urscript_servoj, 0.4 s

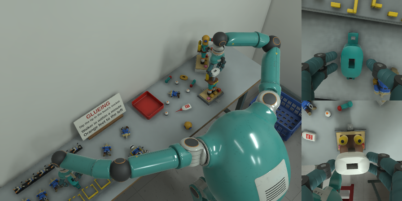R joints 129 77 -64 114 -65 106 -27, 430 -192 214, -1 -3 -100, 15 -99 3, 52, tips 0 -35 145, 12 33 146, -12 34 147. L joints 101 109 -101 56 -59 75 67, 385 733 28, 1 -1 -100, -22 97 -1, 51, tips 0 35 145, 12 -33 146, -12 -33 147. Torso joints 338. Base. Camera -365 696 1475, 52 -31 -80, -54 -84 -3
servoj([2.2456, 1.3376, -1.1228, 1.9913, -1.1261, 1.8463, -0.4731]) # right
rq_move(151) # right
set_thumb([0.000, -0.035, 0.145]) # right
set_index([0.012, 0.033, 0.146]) # right
set_middle([-0.012, 0.034, 0.147]) # right
servoj([1.7697, 1.9017, -1.7599, 0.9716, -1.0230, 1.3101, 1.1743]) # left
rq_move(153) # left
set_thumb([0.000, 0.035, 0.145]) # left
set_index([0.012, -0.033, 0.146]) # left
set_middle([-0.012, -0.033, 0.147]) # left
set_torso([0.338])
set_base([0.000, 0.000, 0.0000])

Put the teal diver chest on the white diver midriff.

servoj([2.2342, 1.3408, -1.1298, 2.0038, -1.1359, 1.8311, -0.4726]) # right
rq_move(181) # right
set_thumb([0.000, -0.025, 0.143]) # right
set_index([0.012, 0.025, 0.145]) # right
set_middle([-0.012, 0.026, 0.145]) # right
servoj([1.7678, 1.9009, -1.7618, 0.9716, -1.0214, 1.3074, 1.1737]) # left
set_index([0.012, -0.034, 0.146]) # left
set_torso([0.339])
